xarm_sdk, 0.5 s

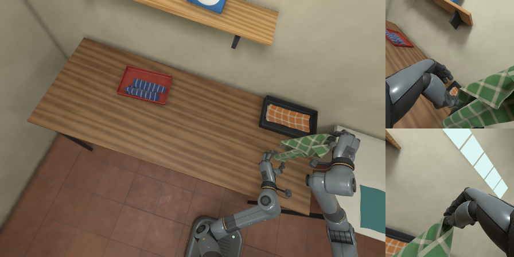R 698 -51 486, 67 -13 -73, 71 -15 68, 0, tips 16 36 125, 24 49 124, 6 48 125, -14 42 56. L 598 58 294, 76 -58 -29, -61 -79 -1, 45, tips 17 -16 124, 26 -78 125, 6 -78 125, -13 -41 67. Base. Camera 291 490 1146, 35 0 -94, 30 -95 11
right.set_servo_cartesian([698.0, -51.0, 486.5, 136.9, -0.3, 78.4])
right.set_gripper_position(0)
right.move_thumb(15.5, 35.8, 125.1)
right.move_index(23.6, 49.1, 124.4)
right.move_middle(5.6, 48.0, 124.9)
right.move_ring(-13.5, 42.4, 56.4)
left.set_servo_cartesian([598.0, 58.5, 293.7, -177.5, -73.1, -39.9])
left.set_gripper_position(402)
left.move_thumb(16.8, -15.9, 123.7)
left.move_index(26.3, -77.8, 124.9)
left.move_middle(5.6, -77.8, 124.5)
left.move_ring(-13.1, -40.6, 66.5)
base.move(0.0, 0.0, 0.0)

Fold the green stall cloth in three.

right.set_servo_cartesian([708.6, -16.8, 487.0, 139.3, -0.4, 76.0])
right.move_thumb(18.0, 51.8, 120.4)
right.move_index(22.8, 43.0, 122.1)
right.move_middle(5.6, 43.4, 122.9)
right.move_ring(-13.4, 42.4, 56.3)
left.set_servo_cartesian([602.1, 58.4, 311.2, -175.2, -81.0, -36.0])
left.set_gripper_position(404)
left.move_thumb(16.9, -15.5, 123.7)
left.move_index(26.6, -77.8, 124.9)
left.move_ring(-13.2, -40.6, 66.6)
